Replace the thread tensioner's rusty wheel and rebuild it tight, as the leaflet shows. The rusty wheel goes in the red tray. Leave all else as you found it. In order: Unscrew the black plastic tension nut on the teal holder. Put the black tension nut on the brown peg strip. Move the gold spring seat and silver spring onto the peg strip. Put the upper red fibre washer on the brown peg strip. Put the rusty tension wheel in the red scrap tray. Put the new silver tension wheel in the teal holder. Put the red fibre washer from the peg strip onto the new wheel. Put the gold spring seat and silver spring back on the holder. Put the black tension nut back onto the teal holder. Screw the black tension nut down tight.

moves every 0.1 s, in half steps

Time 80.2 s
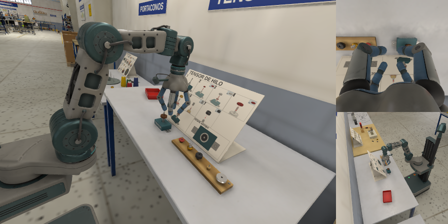C526 R513571407500600500523500597046t500468657i533500657m500533657r467500657e456509362

R455500575
R472530545
R490556516
R500566500
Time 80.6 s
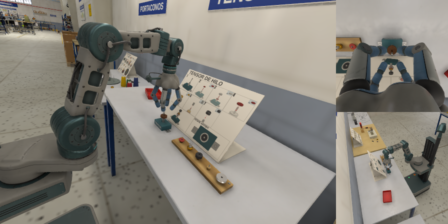C526 R506577418500600500523500597046t500468657i533500657m500533657r467500657e455510368

R500560500
R500546500
R501532497
R501516497
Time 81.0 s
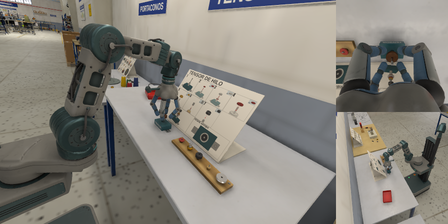C526 R507587418500600500523500597046t500468657i533500657m500533657r467500657e456510368

R500504500
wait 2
Rt500504500i495500500m500495500r504500500
hold
Rt500504500m500495500r504500500
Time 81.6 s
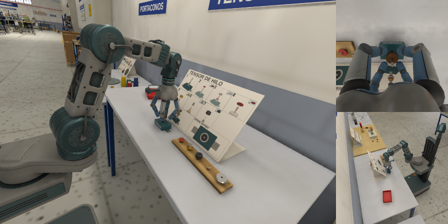C526 R507588418500600500523500597040t500471657i529500657m500529657r470500657e456510368

Rt500504500i495500500m500495500r504500500
Rt500504500m500496500r504500500
Rr504500500
Rt500504499i494500498m500493498r506500498
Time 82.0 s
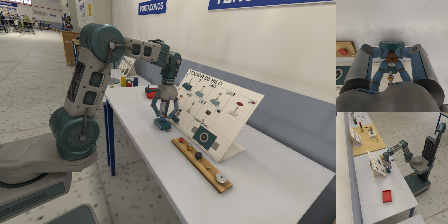C526 R506588418500600500523500597031t500475657i525500658m500525658r475500657e456510368

R500498500t500507496i488500494m500488494r511500495
R500486500t500507496i487500494m500487494
R500470500t500506498i490500496m500490496r508500497
R500454500t500506498i490500496m500490496r508500497
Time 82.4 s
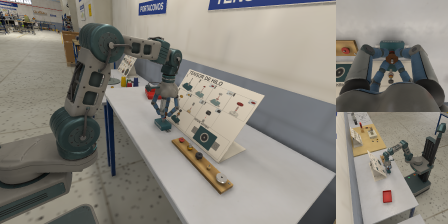C526 R506583418500600500523500597028t500476657i524500657m500523657r476500656e455510367

R500444500t500507497i488500494m500488494r510500495
R500438500t500508497i487500494m500487494r511500495
R499438507i486500494m500486494r512500495
R494448536503500497500t500509496i485500493m500485493r513500494
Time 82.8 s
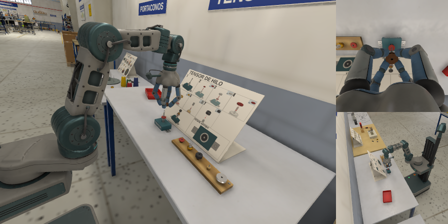C526 R506570419501600501523499597028t500476657i524500656m500523657r477500656e454509368

R487462567506500493500t500510496i484500493m500484493r514500494
R480482592508500490500i485500493r513500494
R478496602509500487500t500506498i490500496m500490496r508500497
R477502605509500487500t500507497i489500495m500488495r509500496
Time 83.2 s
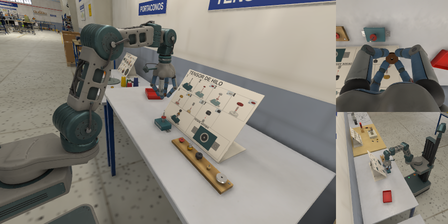C526 R503567439508599507523492597028t500476657i524500657m500523657r477500656e452510378

R478504607512500488500i487500494m500487493r511500495
R480504606515500489500t500509496m500486493r512500494
R480502606515500489500i486500494e495518553
R477500609515500489500
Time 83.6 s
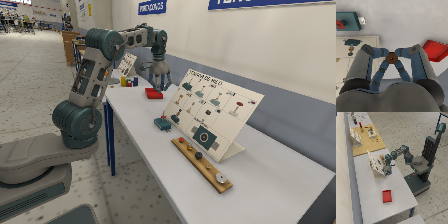C526 R498567461515598516522481596028t500476656i524500657m500523656r477500656e450513390

R479502608516500491500i485500493m500485493
R480502606516498493500r513500494
R480502606516498493500t500509496
R478502607516498493500
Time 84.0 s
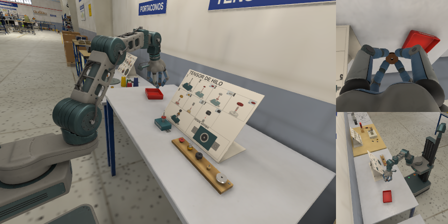C526 R494568484520594526520470593028t500476656i524500657m500523656r477500656e448518403

R479502608517500494500
R480502606517500494500
R481504605520498495500
R481512605520498495500
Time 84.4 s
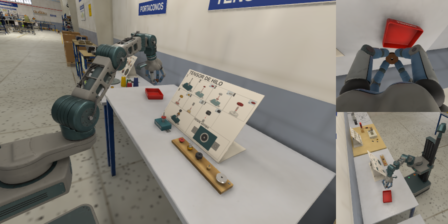C526 R489568507523590538518458589028t500476656i524500657m500523656r477500656e445527418

R483522600518498496500
R486546581514498498500
R490566555511498500500
R499560527e511520500
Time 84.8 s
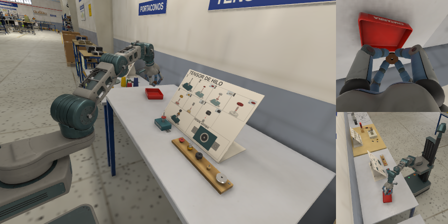C526 R486579522523586545517450585028t500476656i524500657m500523656r477500656e444536427

R502540510504500500500e511512491
R501520502t500508496i487499494m500487494r510499495
R502506499t500506497i490499495m500490495r507499497
hold
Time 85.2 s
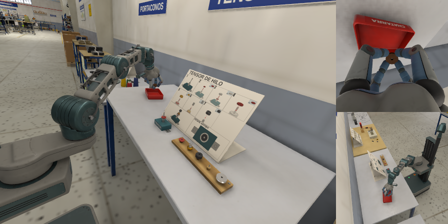C526 R486583523523585546517449585028t500476656i524500656m500523656r477500656e446538427

Rt500507497i488499495m500488495r509499496
Rt500508497i486499494m500486494r511499495
Rt500509497i486499494r512499495
R500502500i486499494r512499495
R500514500t500509496i486499494r512499495
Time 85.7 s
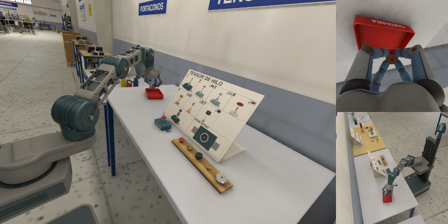C526 R486583523523585547517449585028t500476656i524500656m500523656r477500656e446538426

R500526500t500508496i487499494r511499495
R503536501i488499495m500487495r510499496
R503540501
R499536503
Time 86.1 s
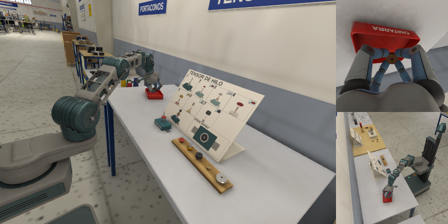C526 R487591524523585546517449585028t500477656i524500656m500523657r477500656e447539426

R500524500
R500510500
hold
hold
R500500500
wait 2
Rt500503499i494500498m500493497r505500498
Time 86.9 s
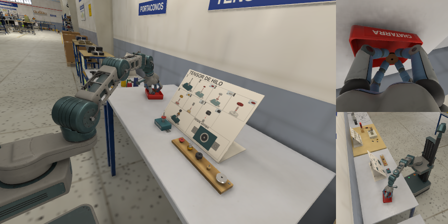C526 R487593524523585547517449585028t500477656i524500656m500523657r477500656e447540426

Rt500501500i499500500m500500499r499500500
Rt500498500i502500500m500502500r498500500
R500498500t500496500i504500500m500504500r496500500
R500486500
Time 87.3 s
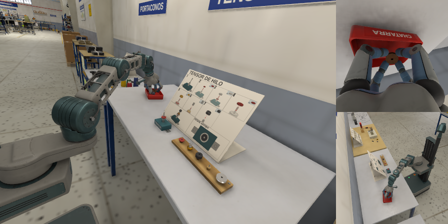C526 R487593524523585547517449585033t500474656i526500657m500526657r474500656e447540426

R500468500m500503500
R499438498t500498500i503500500m500504500r497500500
R500414496t500498501i503500500r497500501
R503404477501500497500t500498501
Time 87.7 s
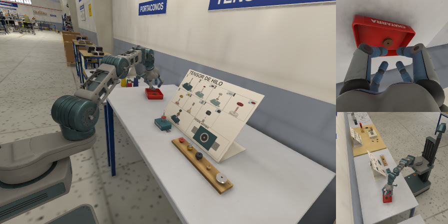C526 R487584524523585547517449584039t500471657i529500657m500529657r471500656e446538427

R506412455500502496500r498500501
R510438425499502494500t500499500m500501500
R511466403499502492500t500499500e505430399
R512484389499502492500
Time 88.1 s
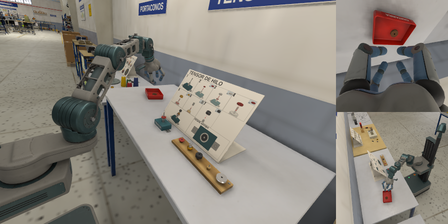C526 R488568509528584547515448584043t500469657i531500657m500531657r469500657e445525413

R513490387499502492500
R510494390497502493500
R512494391497502493500
R514494390496504491500
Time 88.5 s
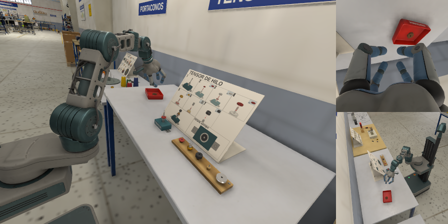C526 R491566486534582546513447584044t500469657i531500657m500531657r469500657e445513388

R512494389496504491500
R511494392496502491500
R512492391495502494500
R514494390495504494500
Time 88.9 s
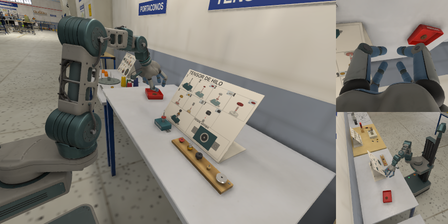C526 R494564465540580544511448585044t500469657i531500657m500531657r469500657e442507367

R512494391494504492500
R512494391494504492500
R512494391494504492500
R515494392494504492500
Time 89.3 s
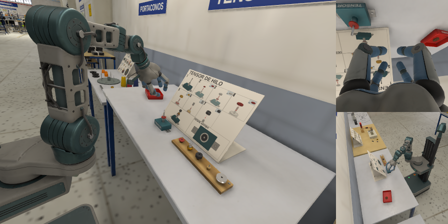C526 R497563439547578541510450586044t500469657i531500657m500531657r469500657e439505347

R520494392493504490500
R527496394495504489500
R532498396494504487500
R538500399493506485500
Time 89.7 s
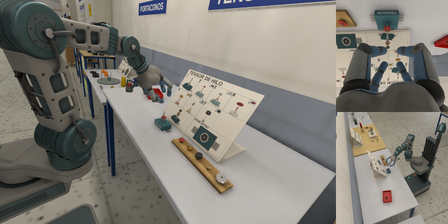C526 R503562416555575537507452587044t500469657i531500657m500531657r469500657e434505330

R544502403493506484500
R552504406492508482500
R559506408491508480500
R563508410488508483500e486496480
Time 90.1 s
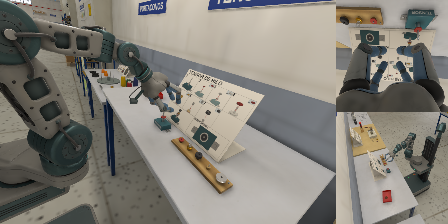C526 R514563395566569530505456590044t500469657i531500657m500531657r469500657e429507320

R564508412486508489500
R564508412483508497500
R564508414482508504500
R566510413482506513500
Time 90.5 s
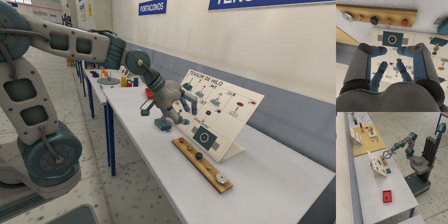C526 R527564376570569518509467594044t500469657i531500657m500531657r469500657e428505320

R566510413481506522500
R569510414482506532500
R569512414483504540500
R570514412486502546500
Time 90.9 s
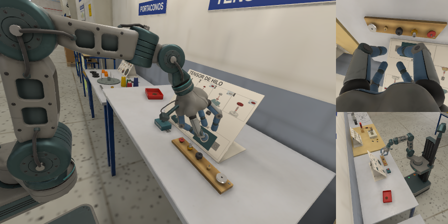C526 R541567357553585506518483597044t500469657i531500657m500531657r469500657e440505328

R569518414489502549500
R567536424493502552500
R557558433495502553500
R540580453499500547500
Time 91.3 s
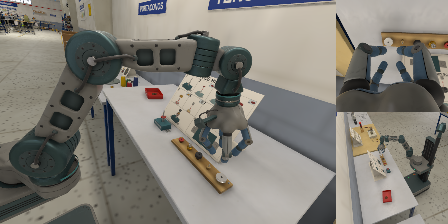C526 R554575340517599500523496597044t500469657i531500657m500531657r469500657e471516333

R522588477500500535500
R507570492500500520500
R503544501
R499520503
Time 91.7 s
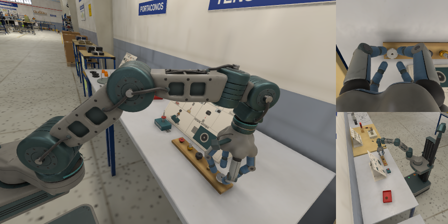C526 R556590337499600500523500597044t500469657i531500657m500531657r469500657e485527333

hold
hold
hold
R500500500
